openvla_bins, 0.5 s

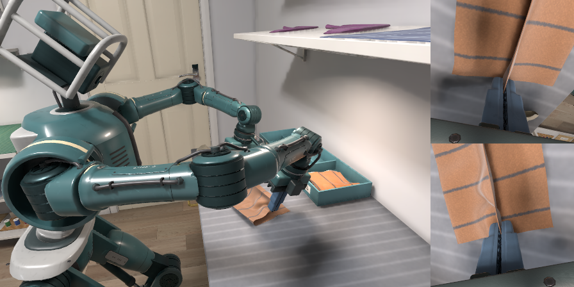R 162 172 761, -26 84 48, 89 1 46, 2. L 67 97 957, -20 90 38, -89 -1 -46, 2. Base. Camera 498, -7 -92 -39

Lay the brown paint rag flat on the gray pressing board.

133 134 133 126 127 132 1 134 134 133 127 126 133 0 128 128 128
